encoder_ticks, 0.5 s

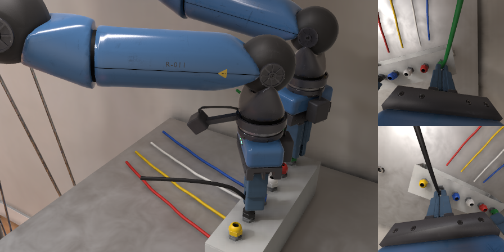R joints -20 26 60 0 -86 0, 556 -38 117, 1 0 -100, -34 94 0, 5. L joints -9 32 50 -1 -82 -31, 603 133 115, 0 1 -100, 64 77 1, 5. Torso joints 845. Base. Camera 615 -565 549, -26 83 -50, 95 30 0
1816,2345,2730,2048,1074,2053,5,1943,2410,2617,2041,1114,1701,5,845,0,0,2048

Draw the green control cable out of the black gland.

1817,2353,2707,2050,1088,2052,0,1944,2412,2608,2041,1120,1700,0,845,0,0,2048
